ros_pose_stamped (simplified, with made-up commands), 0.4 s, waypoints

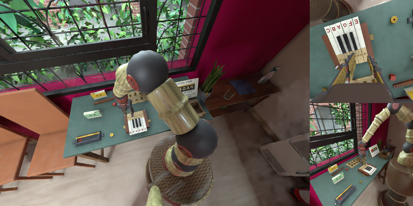R 499 141 105, 0 -1 -100, 45 89 0, 40. Base. Camera 38 159 905, 47 -26 -84, -48 -88 0
pose: {position: {x: 0.4990, y: 0.1414, z: 0.1054}, orientation: {x: 0.233, y: 0.973, z: -0.003, w: 0.001}}
gripper: {position: 0.0398}
base: {forward: 0.0000, left: 0.0000, turn_left: 0.000}

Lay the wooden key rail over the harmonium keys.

pose: {position: {x: 0.6322, y: 0.2035, z: 0.0948}, orientation: {x: 0.469, y: 0.883, z: -0.001, w: 0.001}}
base: {forward: -0.0001, left: -0.0001, turn_left: 0.000}
